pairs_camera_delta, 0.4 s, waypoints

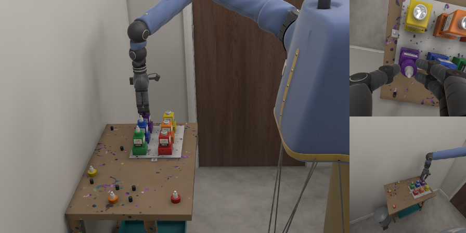R -140 -39 1872, 7 88 46, 4 46 -89, 29, tips 0 -26 176, 15 25 177, -15 25 177. Base. Camera 946, -6 -89 -46

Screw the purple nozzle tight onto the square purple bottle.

position x=-2 y=+0 z=+0 rotation rx=-3.1 ry=-40.4 rz=-21.1 grip=-1 thumb thumb_x=+0 thumb_y=-1 thumb_z=+0 index index_x=+0 index_y=-1 index_z=+0 middle middle_x=+0 middle_y=-1 middle_z=+0 | base forward=+0 left=+0 turn_left=+0.0
